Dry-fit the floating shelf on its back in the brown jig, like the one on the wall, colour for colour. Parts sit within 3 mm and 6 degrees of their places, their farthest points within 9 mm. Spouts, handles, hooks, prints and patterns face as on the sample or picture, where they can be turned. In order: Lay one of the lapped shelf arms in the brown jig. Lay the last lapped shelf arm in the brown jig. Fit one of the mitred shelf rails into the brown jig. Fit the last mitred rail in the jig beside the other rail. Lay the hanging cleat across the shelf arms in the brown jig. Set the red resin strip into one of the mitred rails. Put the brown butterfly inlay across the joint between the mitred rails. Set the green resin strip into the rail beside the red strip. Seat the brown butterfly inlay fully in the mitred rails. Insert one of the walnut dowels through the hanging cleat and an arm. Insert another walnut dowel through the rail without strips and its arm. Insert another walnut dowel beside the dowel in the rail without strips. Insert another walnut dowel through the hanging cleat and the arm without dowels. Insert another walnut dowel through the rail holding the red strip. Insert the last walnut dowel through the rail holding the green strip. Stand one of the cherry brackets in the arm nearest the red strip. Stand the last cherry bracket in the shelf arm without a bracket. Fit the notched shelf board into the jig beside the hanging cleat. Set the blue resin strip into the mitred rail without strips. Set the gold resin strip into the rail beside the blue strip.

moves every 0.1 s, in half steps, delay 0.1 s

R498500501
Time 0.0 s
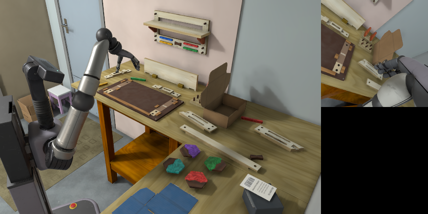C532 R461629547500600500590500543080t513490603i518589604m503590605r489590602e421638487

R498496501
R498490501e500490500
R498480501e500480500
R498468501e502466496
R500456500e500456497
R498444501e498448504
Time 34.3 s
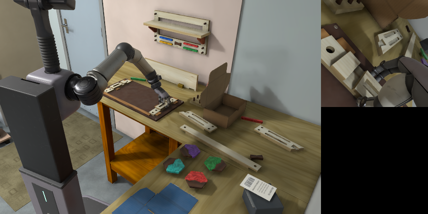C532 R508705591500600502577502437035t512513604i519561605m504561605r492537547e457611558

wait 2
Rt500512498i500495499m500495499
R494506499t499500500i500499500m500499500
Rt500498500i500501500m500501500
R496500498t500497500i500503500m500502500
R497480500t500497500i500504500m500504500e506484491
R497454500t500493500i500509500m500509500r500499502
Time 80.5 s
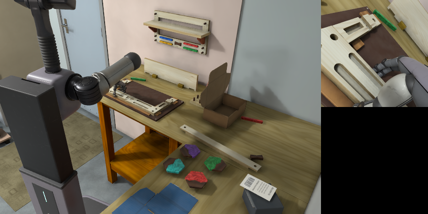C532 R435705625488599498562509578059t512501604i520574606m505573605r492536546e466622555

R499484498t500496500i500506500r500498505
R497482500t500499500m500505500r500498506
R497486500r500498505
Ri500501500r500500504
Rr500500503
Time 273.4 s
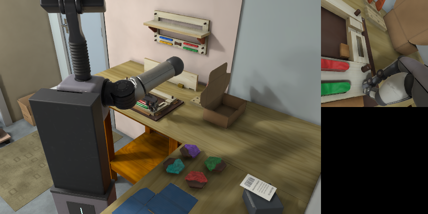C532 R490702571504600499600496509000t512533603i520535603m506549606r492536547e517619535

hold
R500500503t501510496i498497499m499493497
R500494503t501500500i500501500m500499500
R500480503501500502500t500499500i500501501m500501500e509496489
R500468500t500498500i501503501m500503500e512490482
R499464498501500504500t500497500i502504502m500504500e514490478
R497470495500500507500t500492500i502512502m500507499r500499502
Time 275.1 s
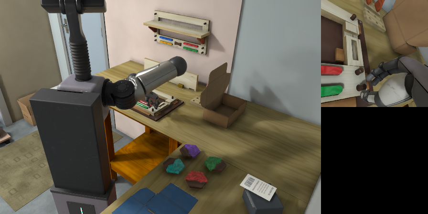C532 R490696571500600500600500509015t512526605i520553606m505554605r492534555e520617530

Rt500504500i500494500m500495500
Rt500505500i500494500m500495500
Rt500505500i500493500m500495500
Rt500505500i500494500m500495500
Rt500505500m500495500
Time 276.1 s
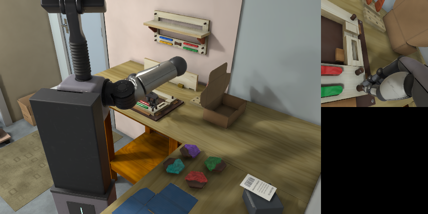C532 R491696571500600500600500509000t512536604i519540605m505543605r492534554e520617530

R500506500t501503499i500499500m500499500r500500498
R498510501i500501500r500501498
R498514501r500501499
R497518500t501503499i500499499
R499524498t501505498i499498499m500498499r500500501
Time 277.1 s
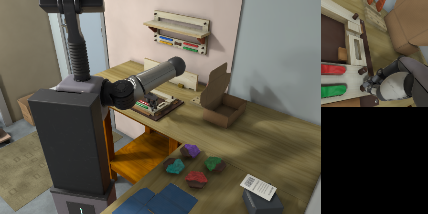C532 R490699572501600501600499509000t511538604i519539605m504541603r492535550e519618531

R503514498
R503508498r500501498
R503502498
Rt502512495i498496498
R500502497t502511495i498497498m500497499
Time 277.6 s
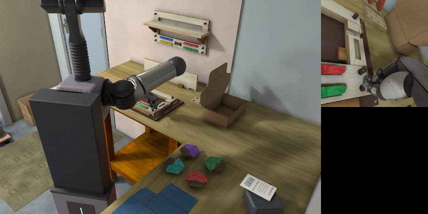C532 R490698572500600500600500509000t512538604i520539604m505541603r492536547e519618531

R500502497
Rt502512495i499495498m500496499
Rt502513495i499495498
hold
R499502498t502513495i498497498
R499498498t502506497i500502500m500502500r500500501
R499492498t501493500i502511501m500511501r500499504
R499488498t501485500i501518501m501516501
R496486498t500484501i501515501m500514501r500498506
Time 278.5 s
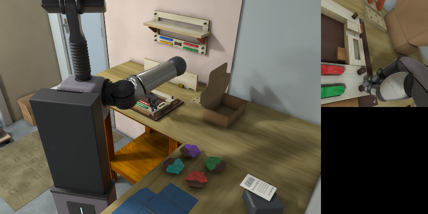C532 R491698572500600500600500509000t512535604i520544606m505547604r492535550e520617531

Ri499511500r500499505
R494492499
Rt500498500
hold
hold
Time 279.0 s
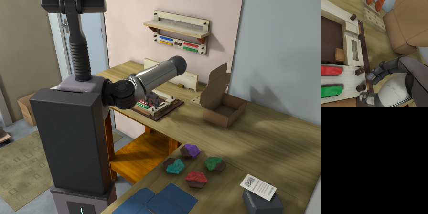C532 R490696571500600500600500509024t512521604i520558606m505558605r492534555e519617530

hold
R497492500
R497486500
R497480500
R499478498
hold
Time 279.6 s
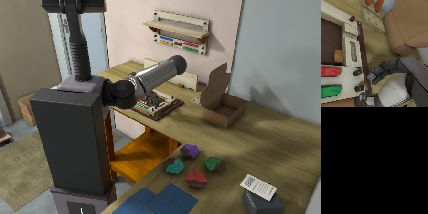C532 R490694571500600500600500509024t512521604i520558606m505558605r492534555e520616530

hold
R497496500
hold
R497498500
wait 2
Rt500497501i500505501m500502501r500500501
Rt500487502i500515502m500510502r500499512
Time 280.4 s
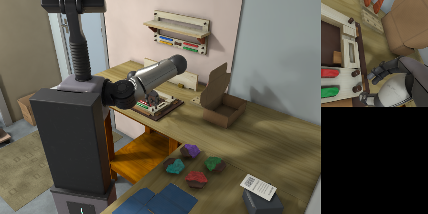C532 R490693571500600500600500509025t512521604i520558606m505558605r492534555e520615529

Rt500477501i499523501m499521502r499506532
Rt500474498i498523498m498523501r497537545
Rt500480497i498517496m498522498r497552535
Rr499545515
Rr500527500
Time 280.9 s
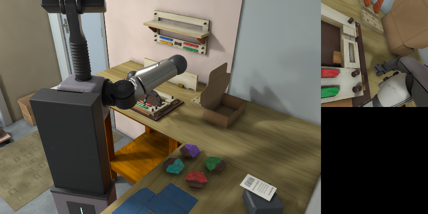C532 R490693571500600500600500509080t512491604i518585606m503587606r489578604e520615529

Rr501512498
R502498499t500503501i500498500m500496500r500499499e507508495
R518494502503506500500t500512501i500490500m500488500r500490499
R542490504506512501500t500516501m500488500r500489500
R579484508510520500500m500488500r500489500
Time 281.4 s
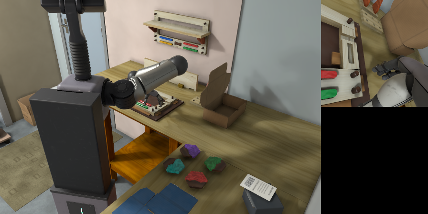C532 R493692572500600501600500506065t512500605i517576606m503579605r490579602e522616527

R613478511514528500500t500510500i500493499m500488500r500489500
R637472513519534499500t500502500i500499500m500498500r500494500e545520412
R650470514520536498500t501508500i500495500m500497500r500495500e541528412
R651470513520536498500t500504500i500496500m500496500
R646472512519536496500m500495500
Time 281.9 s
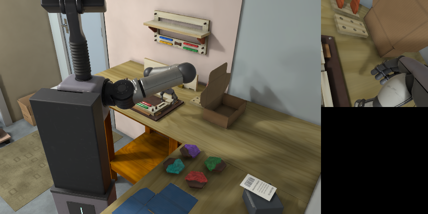C532 R519687575501599512599501485047t513511605i517570606m503570605r490569602e530619511

R623476511517530496500t500501500i501500500m500499500
R593480510512524496500t501508499i500497499m500499499
R556486507t500502500i500498500m500499500
R527492503503508498500t500499500i500499500m500499500
hold
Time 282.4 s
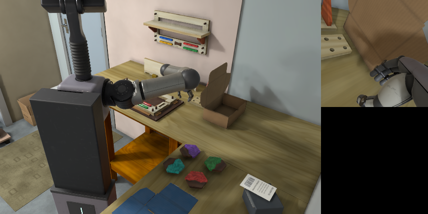C532 R537684577505598519595501470040t513514604i518567605m503567605r490568602e532621505

Rt500497500
hold
hold
B504500500
B516501500
B531502500
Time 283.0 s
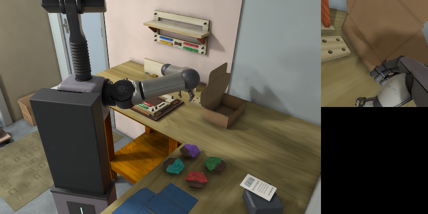C532 R538683577506598520595500469043t513511604i518567605m503567605r490568602e532621508

B544503500
B552504500
B554504500
B550504500
B539503500
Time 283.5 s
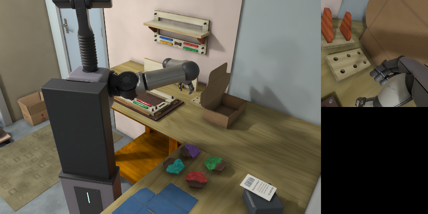C532 R540684604506598519595500469043t513511604i518567605m503567605r490568602e534621534

R497496492502500499500 B524502500
hold
hold
hold
hold
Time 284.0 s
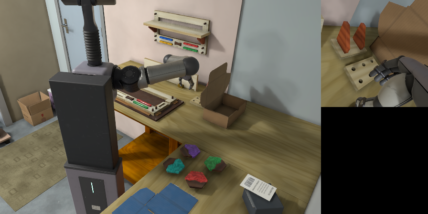C532 R541684612506598520595500469043t513511604i518567605m503567605r490568602e535621540

hold
hold
hold
hold
R520498501504508499500
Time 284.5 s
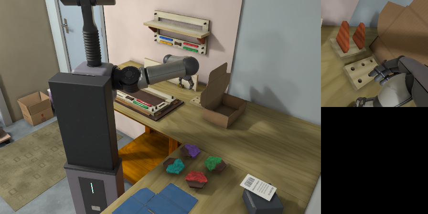C532 R541684612506598520595500469043t513511604i518567605m503567605r490568602e535621540

R545498505509518496500
R585500509517536493500
R616500511524550488500
R641500515524552485500
R655498518521546485500
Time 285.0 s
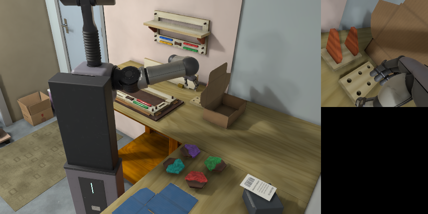C532 R555684613515595527587500451043t513511604i518567605m503567605r490568602e535622542

R658496518515534490500
R652498517510520493500e489514547
R621506512505510494500
R583516510504506495500
R545516505
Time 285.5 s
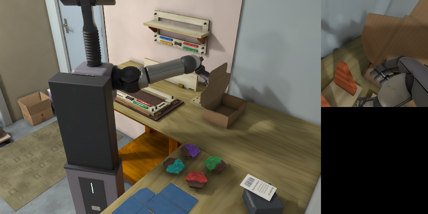C532 R584685616525592530576500435043t513511604i518567605m503567605r490568602e533623550

hold
hold
hold
hold
hold
R500506503t500505500i500495500m500495500r500495500
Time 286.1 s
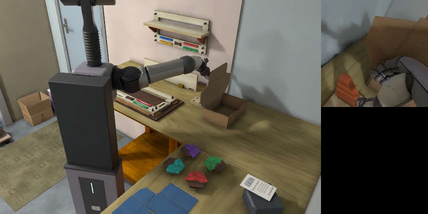C532 R588687617527591531576500435043t513511604i518567605m503567605r490568602e532624551

R502516506
R505526511500498500500t500505500i500495500m500495500r500495500
R506534513t500504500i500495500m500495500r500495500
R508538514t500504500i500495500m500495500r500494500
R510542515t500504500i500495500m500495500r500494500
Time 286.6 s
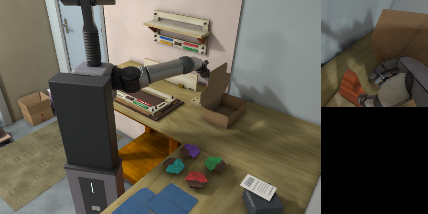C532 R589691619527591531576500435031t513517605i518561605m503560605r490561602e531626554

R510542515t500504500i500495500m500495500r500494500
R509540513t500504500i500495500m500495500r500494500
R507532510t500504500i500495500m500495500r500494500
R505522507500500500500t500505500i500495500m500495500r500494500
R502512503t500505500i500494500m500495500r500494500
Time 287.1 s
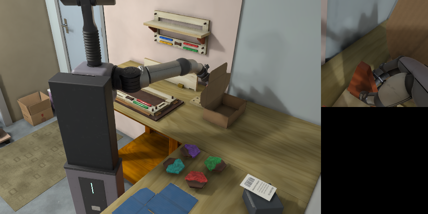C532 R592699621526591531576500435017t513523605i518553605m503553605r490552603e528631561

Rt500505500i500494500m500495500r500494500
Rt500501500i500494500m500495500r500494500
Ri500499500m500495500r500500499
Rt500508498i500496498m500499499r500497499
Rt501516495i499494497m500499498
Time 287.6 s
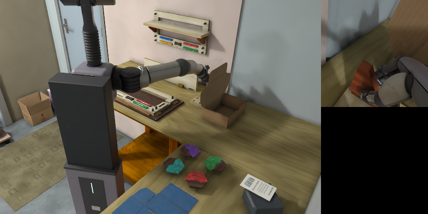C532 R592700622526591531576500435011t513524605i518548606m503547606r489547603e527633562

Rt501520493i499491496m500498497r500497499
Rm500496498r501496498
R497494500t501517494
R497480500
R496460498
R482436488501504502500
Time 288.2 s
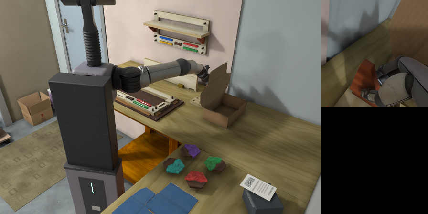C532 R592699622526591531576500435009t513527604i517548605m503548605r489547603e527631562

R463422475501506504500
R432434453503512510500e535456421
R405454432503516515500i500489496r500498499e539472399
R391470418500514517500
R393474414496510518500
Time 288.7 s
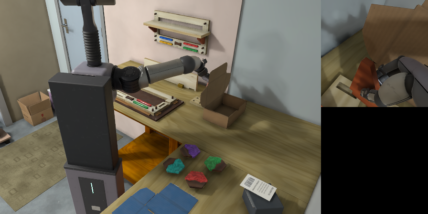C532 R582688615523592530572505431008t514527604i518548605m503548605r489546602e532624551

R422470428490502517500
R457466447485496513500
R485472469487494509500
hold
hold
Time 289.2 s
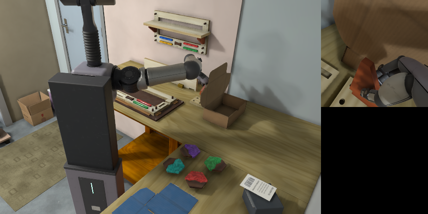C532 R570683603514596524571507430008t514527604i518548606m503548605r489546602e536624536

hold
R497498500497500500500
R497498500
hold
hold
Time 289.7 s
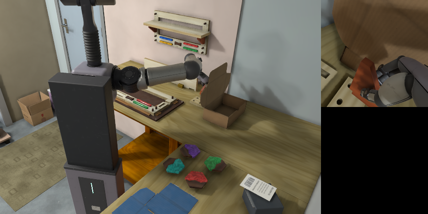C532 R570682602514596523571506430008t514527604i518548606m503548605r489546602e536624536

Rt499517494 B498506500
B496517500
B493530500
B490541500
B488550500
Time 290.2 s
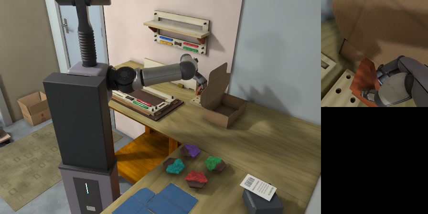C532 R561683602514597522571506430008t513527604i518548606m503548605r489547602e529624536

B487556500
B486560500
B485562500
B485561500
B486558500
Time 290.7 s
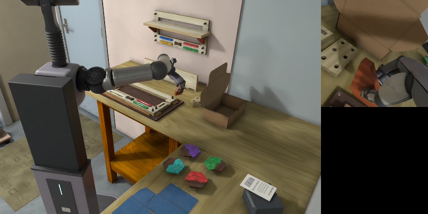C532 R528682600514596522571506430008t513527604i518548606m503548605r489547602e498624534

B488552500
B490544500
B492534500
B494523500
B497511500
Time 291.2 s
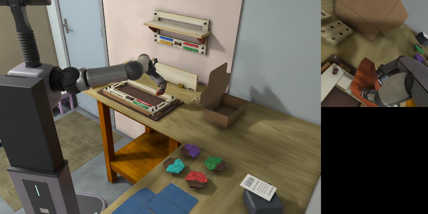C532 R503682598514596522571506430008t513527604i518548606m503548605r489547602e471624532

hold
hold
hold
hold
hold
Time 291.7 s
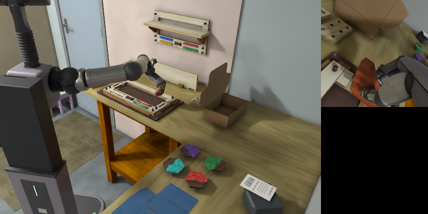C532 R502683598514597522571506430008t513527604i518548606m503548605r489547602e468624532

hold
hold
R502504486502496506500t498516494m501496498
R506510471504492509500
R519524454509484509500
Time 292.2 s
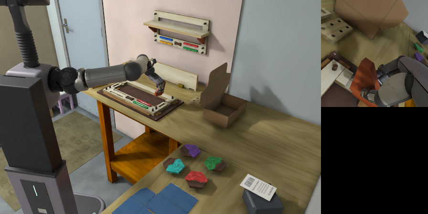C532 R502683597512597523572508431008t513527604i518548605m504548605r489547602e468625529

R529536448512480506500
R529546458511482502500
R518544473508488501500
R506532488
hold
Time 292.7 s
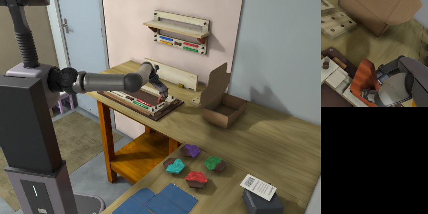C532 R506690590506595530578514439008t513526604i518548605m504548605r489547602e469632518

hold
hold
hold
R498504501500498497500
R498510501501496494500
R498514501500496493500
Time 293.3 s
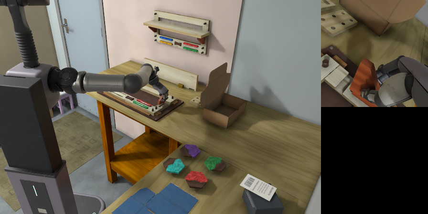C532 R506692589506595531579514440008t513526604i518548605m504548605r489547602e469633517

R499514498501498494500
R504512495508502504500
R510508490516506516500t500517495
R518506487520510525500
R520506486522512528500
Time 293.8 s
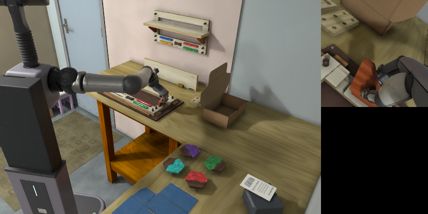C532 R507694589505593535578518441008t513526604i518547605m504548605r489547602e469635515

R513504491516516516500
R504502495507518500500
R498498497500520486500
R494498499492518479500
R492500506486508473500
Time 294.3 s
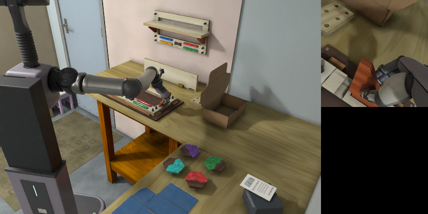C532 R509695587505591542571527434009t512526605i518547605m504548605r489547602e468636514

R489502513478498466500
R486502518472490464500
R485504520469486460500
R483506522468484462500
R483508522472486464500
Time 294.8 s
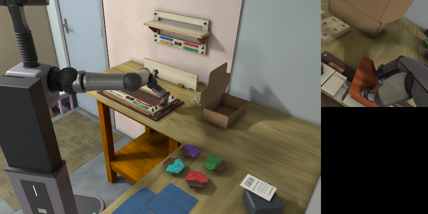C532 R508695589525593528575499434008t513527605i518548606m504548605r489547602e469630523

R487510516484494474500i499488495
R490514507502504489500
R493512497512506504500
R496510491518502512500
R499510488516494516500
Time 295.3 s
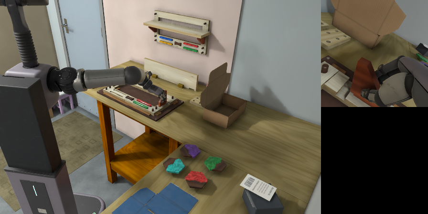C532 R506695591536590524576487436008t513527605i518547605m504548605r489548602e469629526

R499510488512490514500
hold
R498508494503494505500
hold
hold
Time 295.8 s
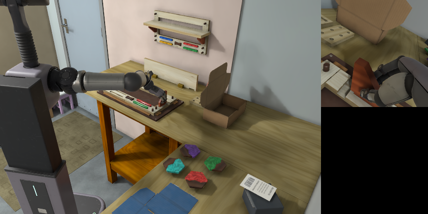C532 R506695590529590532579496439008t513526605i519547605m504548604r489547602e469633519

R498508497500500503500t500518494m500497500
hold
hold
R500498500501510502500t500521492i498488495m500496498
R501490502503516500500t502530486i498483492m500493496r501496499
R501490504500510493500t502531485i498482491
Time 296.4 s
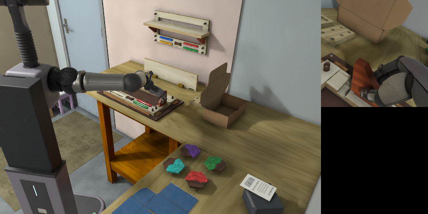C532 R506695590529590532578497438008t513526605i518547605m504548605r489547602e469632520

R499492506495496486500t503532485i499482492m500492496r501495498
R497494507490484483500t504531485r501494497
R496498508489480481500
R497498507494492487500i498480490m501491496
R497498507502504496500r500496499
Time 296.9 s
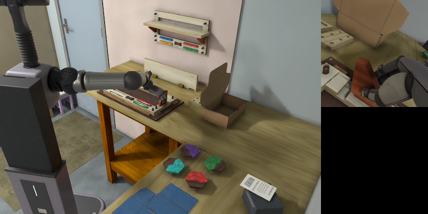C532 R506695590535589529579489440007t513528604i518548606m503548605r490547602e469631522

R498498504508516501500
R498500504512518504500
R498502501513508501500
R499506498513494498500r501494498
R498508494514482495500
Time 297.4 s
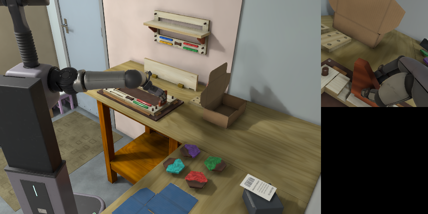C532 R506695591538588530576490435007t512527604i518547606m504548605r489548603e469631524

R498512494511480492500
R496512498508498487500
R493514505504516488500
R495512503502518496500
R497512500501508509500
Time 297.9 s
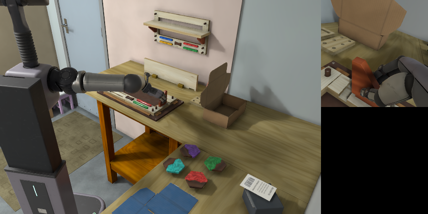C532 R506695590543582537577488437007t514528604i518548606m504547605r490547602e469632522

R501510494501496519500
R500510490501492522500
R499510491500492517500
hold
R497510495
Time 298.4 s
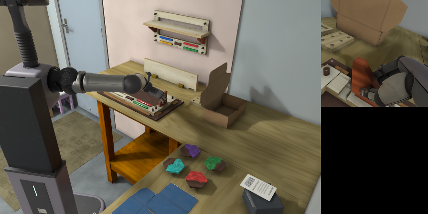C532 R506696590535585539579496438007t514528604i518548606m504548605r490547603e469634517

hold
hold
hold
R497512495503498500500t503537479i498475487m500489495r501493497
R497514492504496499500t503539477i498474486
R496518491506496498500t503539476m500488494
